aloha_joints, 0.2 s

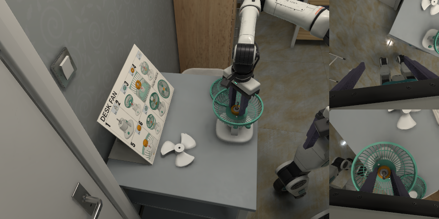R joints 102 68 -103 124 -87 85 41, 370 -284 137, 0 0 -100, 25 -97 0, 42. L joints 116 30 -84 107 118 -101 81, 361 94 326, 0 0 -100, 0 -100 0, 128. Torso joints 349. Base. Camera 754 259 926, -13 -63 -76, -94 33 -12
[2.030, 0.529, -1.461, 1.874, 2.060, -1.762, 1.414, 1.00, 1.778, 1.184, -1.800, 2.163, -1.526, 1.492, 0.719, 0.33, 0.349, 0.000, 0.000, 0.000]

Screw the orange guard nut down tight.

[2.028, 0.528, -1.463, 1.874, 2.058, -1.760, 1.415, 1.00, 1.759, 1.188, -1.792, 2.168, -1.540, 1.488, 1.192, 0.25, 0.350, 0.000, 0.000, 0.000]
